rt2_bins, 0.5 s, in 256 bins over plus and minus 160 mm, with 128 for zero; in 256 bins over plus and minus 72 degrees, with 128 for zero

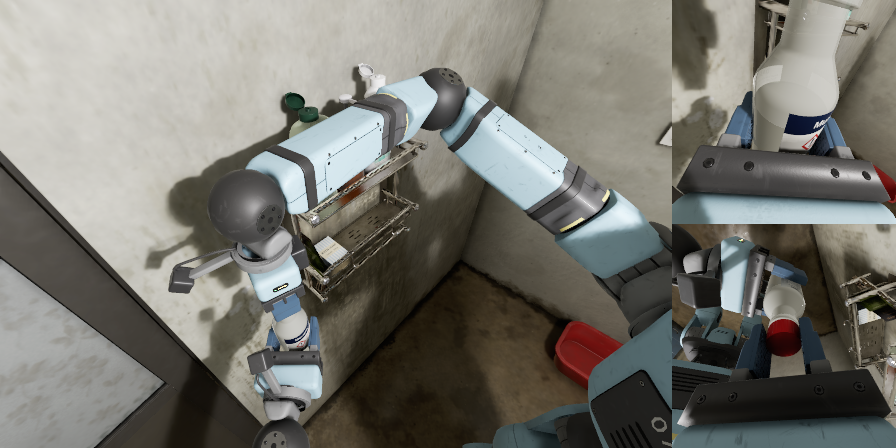R 602 -219 1496, 0 0 -100, 51 -86 0, 33. L 601 -231 1380, 1 -100 0, -100 -1 0, 54. Camera 486 16 1867, 8 -72 -69, -100 -3 -8

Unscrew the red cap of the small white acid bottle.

0 128 128 128 128 128 126 128 128 128 128 128 128 128 135
